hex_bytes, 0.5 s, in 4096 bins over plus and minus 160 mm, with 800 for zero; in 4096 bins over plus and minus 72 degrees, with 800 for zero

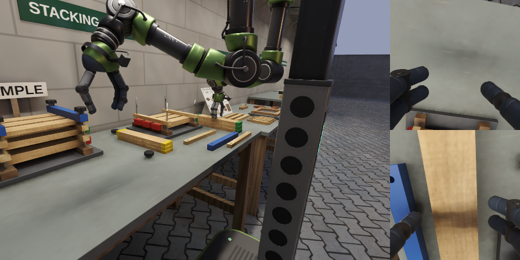R 158 267 1294, 0 100 0, -57 0 -82, 72, tips 0 -45 146, 12 44 146, -12 44 146. L -230 97 528, 0 100 0, -50 0 -87, 57, tips 0 37 145, 12 -37 147, -12 -36 147. Base. Camera 354, 1 28 96, 100 -4 0

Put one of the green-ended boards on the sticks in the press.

8048028A48008008009198008647FE80079D80080079D8008008008008008008008D4800800800800800800800800800800800800
